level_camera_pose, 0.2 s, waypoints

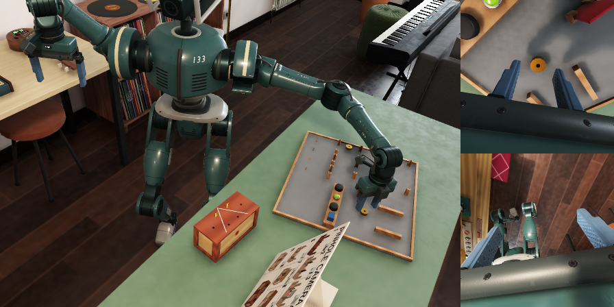R -425 581 947, 0 100 0, -99 0 11, 110. L 508 926 848, 0 100 0, 95 0 30, 48. Base. Camera 976, 5 65 76, 100 -7 0
R394645487500600500401500511110 L627732462500600500595500530048 B500500500

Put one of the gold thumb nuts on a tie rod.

hold
